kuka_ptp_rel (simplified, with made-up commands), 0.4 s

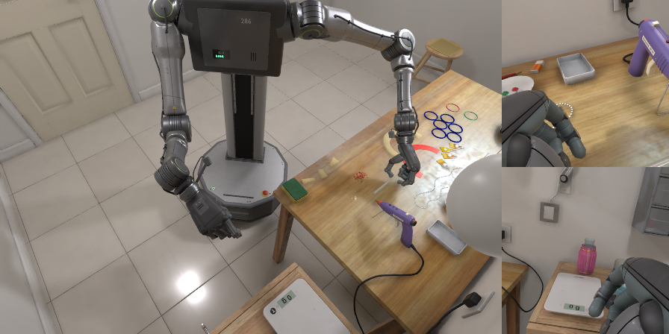R joints 48 -4 73 40 -72 -5, 764 89 221, -7 52 -85, 81 52 25, 30, tips 19 23 128, 19 88 130, 8 52 89, -12 48 79, -25 47 71. L joints -32 68 98 42 -20 70, 383 698 24, 31 -31 -90, -72 -69 0, 11, tips 20 -35 128, 21 -77 130, 7 -52 88, -12 -48 79, -25 -46 71. Torso joints 745. Camera 1171 182 1052, -61 -7 -79, -12 99 0

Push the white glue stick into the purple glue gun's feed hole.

R: GRIP(29.7)
L: PTP_REL {A1 1.38, A2 -2.35, A3 3.97, A4 -7.96, A5 -5.58, A6 6.62}
L: GRIP(10.5)
